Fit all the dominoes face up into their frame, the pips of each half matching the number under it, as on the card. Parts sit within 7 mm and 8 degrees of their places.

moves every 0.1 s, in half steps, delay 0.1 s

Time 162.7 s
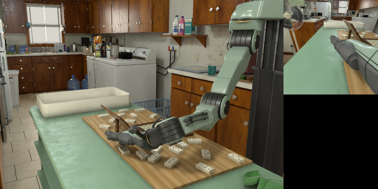C513 R475609456440580498474483595033t569624589i534668620m506683622r478672619e572571498

R501514498
R507506488r499501498
R512500481498500499500r498500498
R516500476496500499500
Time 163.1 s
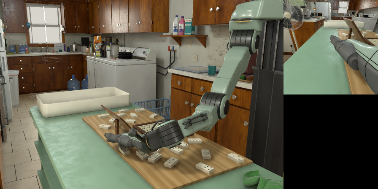C513 R475611456440580498474483595033t569624589i534668620m506683622r479673618e572570497

R517500472496500499500r497501497
R520500471496500499500r497501497
R520500471494500498500r496501496
R520500469
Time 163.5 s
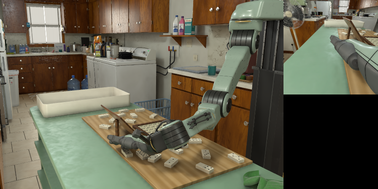C513 R478611450441580497473484595033t569624589i534668620m506684622r479673618e573567494

R519498469496502499500r497497500
R519496469497500497500r499499499
R520496471497500497500r501501500
R516496474496500499500r502502500
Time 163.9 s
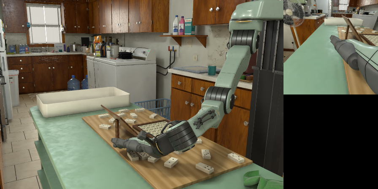C513 R483611443442581495473487595033t569624589i534668620m506683622r476672616e574562490

R515498478
R512498479499500497500r501501500
R510496487499500497500r500499502
R501492496
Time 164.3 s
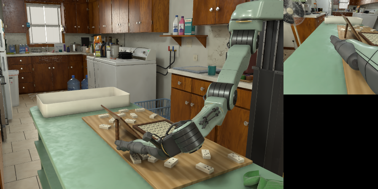C513 R487610438443582494473489596033t569624589i534668620m506683622r478675615e575557486

R503490499
R512482485
R524476482502502501500
R533466492506504502500
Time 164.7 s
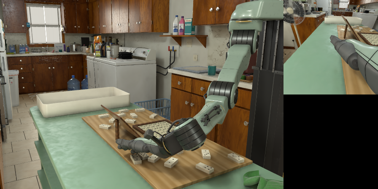C513 R488608436443582493473489596033t569624589i534668620m506683622r477673617e575556485

R538460506509504504500
R535460520511506504500r500500499
R528468526511508504500
R523476524509506504500
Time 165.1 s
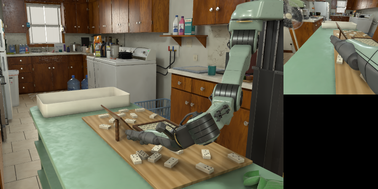C513 R496599437441581500477483596033t569624589i534668620m506683622r477673617e580559484

R516486515507504503500
R506494507
hold
hold
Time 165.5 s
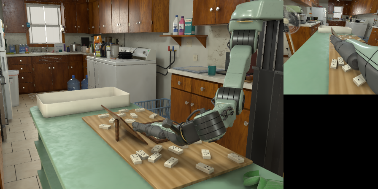C513 R499596440440580506480477595033t569624589i534668620m506684622r477673616e582562485

hold
R504496501499496497500
R507492503500494496500
R509490504500492496500
